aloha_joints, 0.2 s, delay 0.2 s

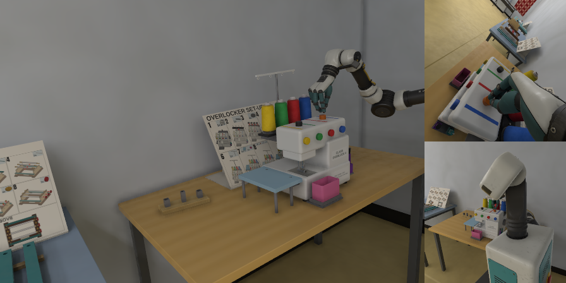R joints 52 64 101 74 -100 -1, 500 -476 1041, 2 -1 -100, 96 26 1, 0, tips 15 42 124, 24 50 126, 6 50 125, -10 43 57, -22 42 52. Torso joints 222. Base. Camera 1323 596 1277, -29 -92 -25, -94 32 -10
[0.906, 1.113, 1.770, 1.287, -1.739, -0.017, 0.00, 0.015, 0.042, 0.124, 0.024, 0.050, 0.126, 0.006, 0.050, 0.125, -0.010, 0.043, 0.057, -0.022, 0.042, 0.052, 0.222, 0.000, 0.000, 0.000]

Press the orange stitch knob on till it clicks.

[0.967, 1.083, 1.755, 1.266, -1.799, -0.022, 0.07, 0.015, 0.028, 0.125, 0.026, 0.065, 0.128, 0.007, 0.065, 0.127, -0.010, 0.041, 0.060, -0.022, 0.041, 0.055, 0.222, 0.000, 0.000, 0.000]
